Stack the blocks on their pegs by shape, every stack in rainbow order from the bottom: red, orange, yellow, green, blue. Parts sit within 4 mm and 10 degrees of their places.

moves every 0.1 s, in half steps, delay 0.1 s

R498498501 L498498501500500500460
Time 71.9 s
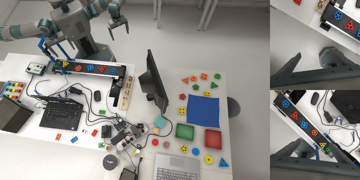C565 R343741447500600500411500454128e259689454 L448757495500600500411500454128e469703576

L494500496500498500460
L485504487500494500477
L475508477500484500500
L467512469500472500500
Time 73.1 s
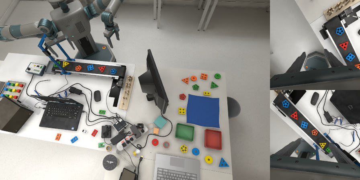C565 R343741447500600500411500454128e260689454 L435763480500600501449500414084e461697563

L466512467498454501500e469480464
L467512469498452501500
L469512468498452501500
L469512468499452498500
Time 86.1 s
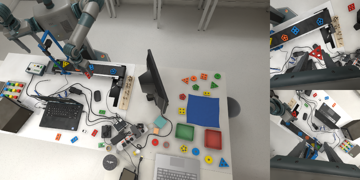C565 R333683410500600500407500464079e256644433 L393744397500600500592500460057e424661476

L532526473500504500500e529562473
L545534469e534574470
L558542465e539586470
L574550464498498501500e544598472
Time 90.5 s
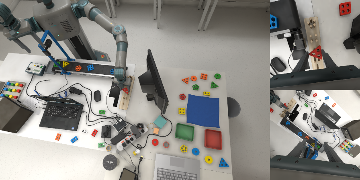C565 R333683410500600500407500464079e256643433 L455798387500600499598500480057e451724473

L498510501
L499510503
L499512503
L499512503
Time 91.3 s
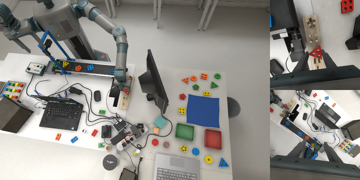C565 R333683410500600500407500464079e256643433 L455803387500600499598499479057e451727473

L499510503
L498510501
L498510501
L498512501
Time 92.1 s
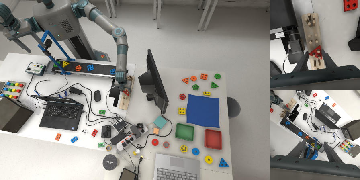C565 R333683410500600500407500464079e256643433 L455808387500600499598499479057e451729473

L498512501
L498510501
L498510501
L498510501
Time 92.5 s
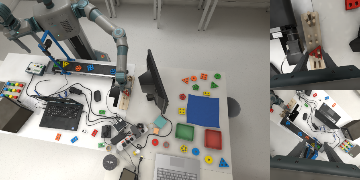C565 R333683410500600500407500464079e256643433 L455810387500600499598499479057e450731473

L496512502498500501510
L497510504500500500508
hold
L499500503500500500500
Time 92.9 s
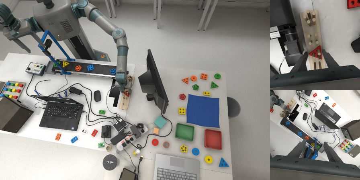C565 R333683410500600500407500464079e256643433 L455813387500600499598500479065e450732473

hold
hold
L498478501
L498460501
L498436501
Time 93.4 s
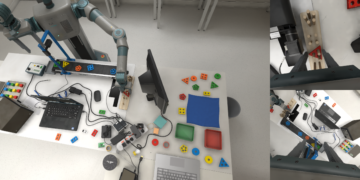C565 R333683410500600500407500464079e256643433 L455811387500600499598500479065e450732473

L496426502
L493420499
L489420496500498500500
L491412509500494500500
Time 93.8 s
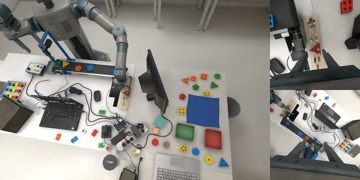C565 R333683410500600500407500464079e256643433 L454799387500600498598500479065e451726473

L498408528500488500513
L513418563498482501500
L527438591494476501500
L542466609486472503500
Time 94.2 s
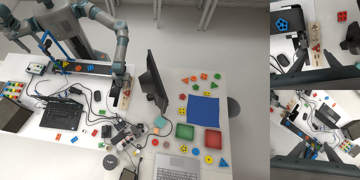C565 R333683409500600500407500464079e256643433 L455785393501600498599499486078e455718478

L551486613477470502500e595502654
L559506611470472503500e587510664
L565518606468476502500
L569528600465482501500
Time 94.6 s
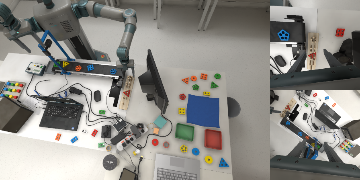C565 R333683410500600500407500464079e256644433 L464783412502599483600499504078e472717504

L573536594464488500500
L574542588463494498500
L576544583463502498500
L583540575463510498500
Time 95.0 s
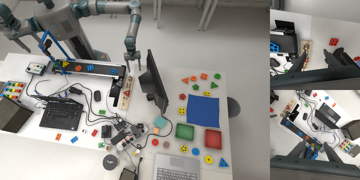C565 R333682410500600500407500464079e256644433 L477789428505593462599499511078e480723535

L591532567464518500500
L598514546464522500500
L603496519466522499500
L598482481467520501500
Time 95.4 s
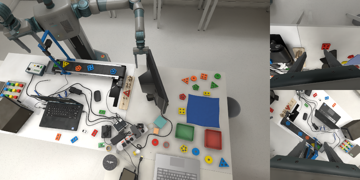C565 R333682410500600500407500464079e256644433 L493795438500582443600500500078e481727559

L585480452470520502500
L561502430473516500500
L539528425476514501500e502532426
L518548436
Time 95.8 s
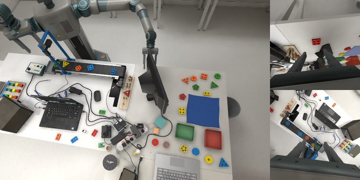C565 R333683409500600500407500464079e256644433 L508794430492571430599501489078e481730557

L505550451491506500500
L496540469
L494528483
hold
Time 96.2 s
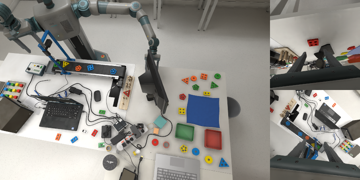C565 R333683409500600500407500464079e256644433 L510802422489567427599501485078e481735546

hold
L498498501
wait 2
L496512500
L496528500
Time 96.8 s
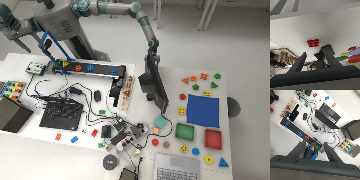C565 R333683410500600500407500464079e256644433 L509803421489567427599500485078e480736545

L494544501499502498500
L496550502
L496542500
L498530501500500500500
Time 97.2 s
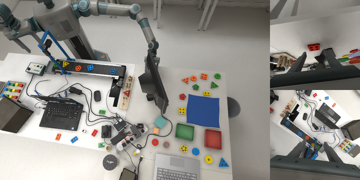C565 R333683410500600500407500464079e256644433 L509810421489567426599500484078e480739544

L498514501
hold
hold
L498502501500500500460
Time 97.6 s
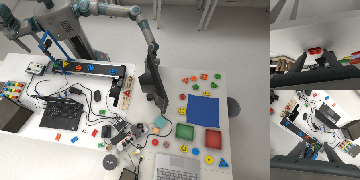C565 R333682410500600500407500464079e256644433 L509814421488566426599500484078e480741543

L498502501502500499460
L501502502501500497460
L498502501501500497490
L498502501499500498490
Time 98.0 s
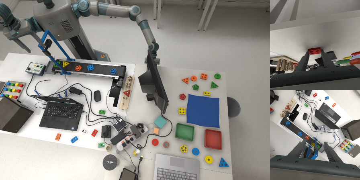C565 R333683410500600500407500464079e256644433 L509814421488567426599500484052e479741542

L498502501502500499490
hold
hold
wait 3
L489496505
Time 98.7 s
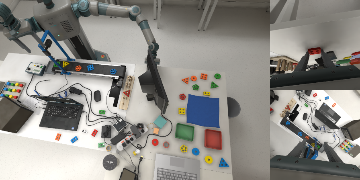C565 R333683410500600500407500464079e256644433 L509814421488567426599500484052e479741542

L481490511
L466484521
L454480529
L437482540
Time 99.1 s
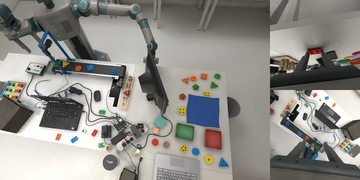C565 R333683409500600500407500464079e256644433 L506813423489567427599500484052e480740545

L424486549498500501500
L418494551
L420500550
L432506542
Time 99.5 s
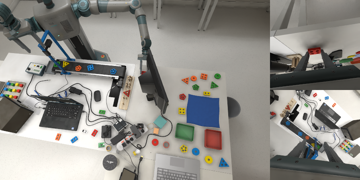C565 R333682410500600500407500464079e256644433 L493811431489567426599499485052e480735556

L445510533
L461510521
L474512515
hold
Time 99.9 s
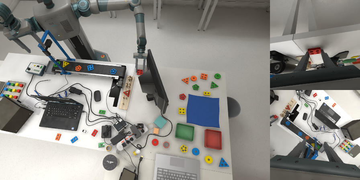C565 R333683410500600500407500464079e256644433 L484813436489567426599500485052e480733563

L493502504
hold
L496502502500500500526
hold
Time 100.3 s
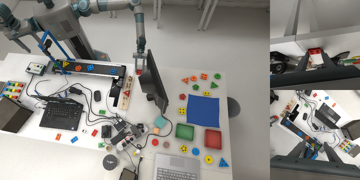C565 R333682410500600500407500464079e256644433 L484814437488566426599500485052e480733563

hold
L494502501502502499500
hold
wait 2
L494486501
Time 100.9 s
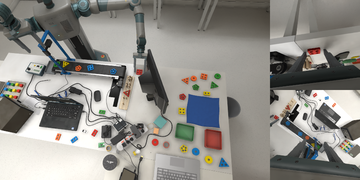C565 R333683410500600500407500464079e256644433 L484814437489566426599500485077e480733563

L492472502502504499500
L492462502505510497500
L490466503512516497500
L487472506513522496500
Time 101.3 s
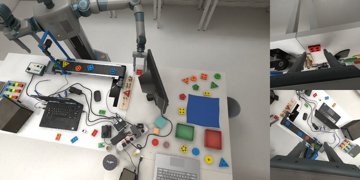C565 R333683410500600500407500464079e256644433 L483810437486568428598500481078e480732564

L484476508515524495500
L482480509515526495500
L480482510515524495500
L483482511513524496500
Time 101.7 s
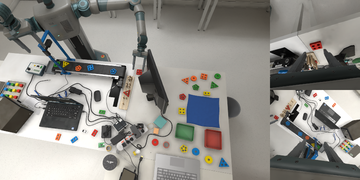C565 R333683410500600500407500464079e256644433 L480806438479575437594499467078e480731562

L481484511514524493500e504490471
L481486511514526493500
L479486512516528492500
L478486515515528490500
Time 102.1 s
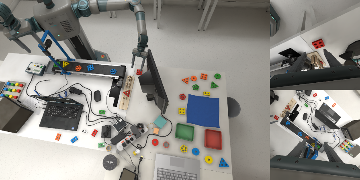C565 R333683410500600500407500464079e256644433 L478804440473581447588500453078e480730558

L477486516517530489500
L475486517516532488500
L476486519517536485500
L473486518516538483500
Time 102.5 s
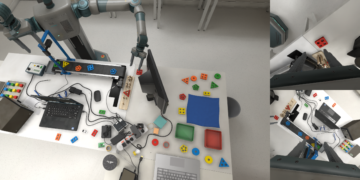C565 R333683410500600500407500464079e256644433 L474802443469587461578500438078e481729553

L473486518518540482500
L474486515517540480500
L474486510517540480500
L479488503514540480500
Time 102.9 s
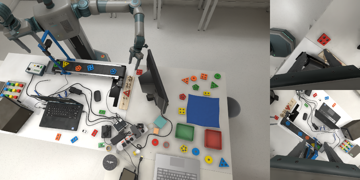C565 R333683410500600500407500464079e256644433 L469800445472593477561499421078e481728546

L484490494514540478500
L497496486511540477500
L511500481511540477500e492490433
L523504482508540476500e492490442
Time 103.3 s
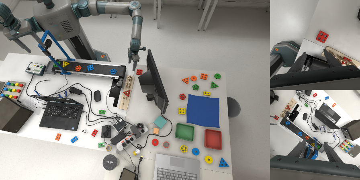C565 R333683410500600500407500464079e256644433 L468799444480598491539499408078e481726537

L531506485506540477500e492490446
L532506489505540478500
L535506490503538479500
L533504490502536481500
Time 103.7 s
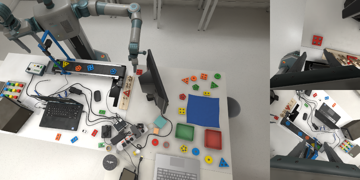C565 R333683410500600500407500464079e256644433 L473801441492600498516500401078e479725528

L531504491502534486500
L528506493500530491500
L523506493500528496500
L522508494499524498500
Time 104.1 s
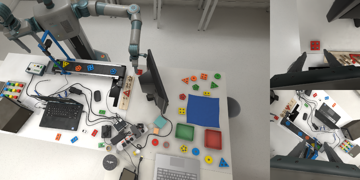C565 R333683410500600500407500464079e256644433 L479802440500600500495500400078e479724525

L522508494499520498500
L518512496
L513514498
L507510501
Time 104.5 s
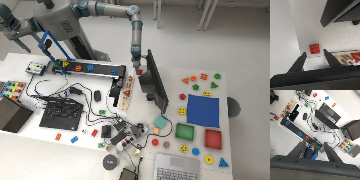C565 R333683410500600500407500464079e256644433 L483804439500600500485500401078e478725524

hold
hold
L498498501
hold
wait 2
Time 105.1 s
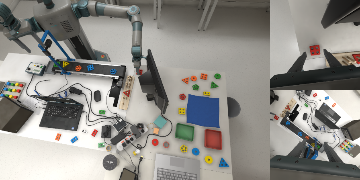C565 R333683410500600500407500464079e256644433 L484806439500600500485500401078e478726523

L498512501
L498528501
L498544501
L498550501
L496544502
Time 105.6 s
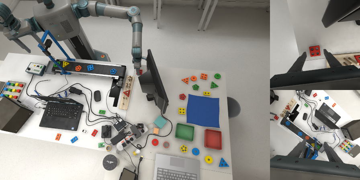C565 R333683410500600500407500464079e256644433 L484810439500600500485500401078e478728523

L496530500
hold
L498502501
hold
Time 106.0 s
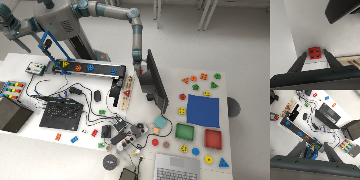C565 R333682410500600500407500464079e256644433 L484816439500600500485500401078e478730522

L498502501500500500460
L498502501500500500460
L498502501500500500460
L497502499498500501490
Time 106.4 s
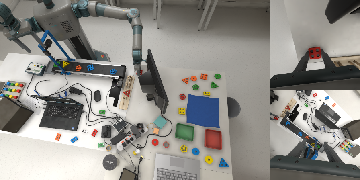C565 R333683410500600500407500464079e256644433 L484816439500600500485500401052e478731522

L497502499500500500490
L497502499500500500490
hold
L498502501
hold
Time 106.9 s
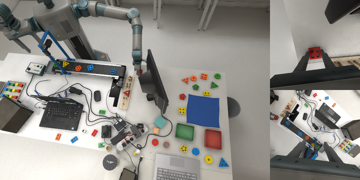C565 R333683410500600500407500464079e257644433 L484816439500600500485500401052e478731522

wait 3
L498484501
L498464501
L496432497
L494406496500502500500
L486392489e499456489
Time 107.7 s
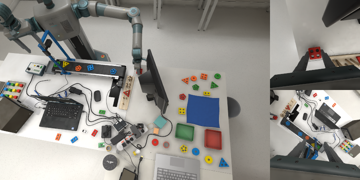C565 R333683409500600500407500464079e256644433 L484809438500600500485500401052e478729523

L481392478500504500500
L469414459
L457444443501502502500
L443472425501502502500
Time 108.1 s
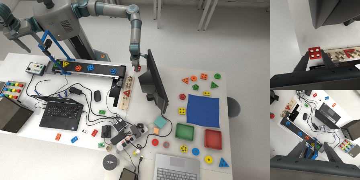C565 R333682410500600500407500464079e256644433 L480793434500600500483500402052e478722520

L435488412501504502500
L427494405
L425498401500504500500
L430504407
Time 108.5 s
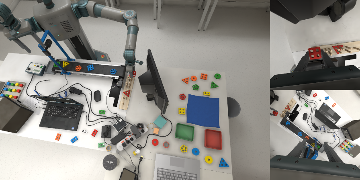C565 R333683409500600500407500464079e256644433 L469790418498600501481501402052e472721505

L438512419
L456526441
L472536465
L488536484e486514476
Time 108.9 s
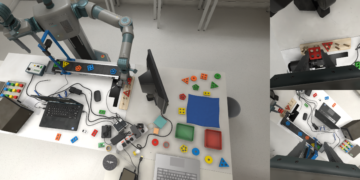C565 R333683409500600500407500464079e256644433 L460794404498600501480501402052e464722490

L496528495
L497514499
hold
hold
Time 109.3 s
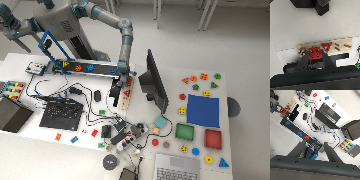C565 R333683410500600500407500464079e256644433 L459799403498600501480500402052e463724488

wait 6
L499498503500502500500
L499502503
L499504503
L499508503502500499500
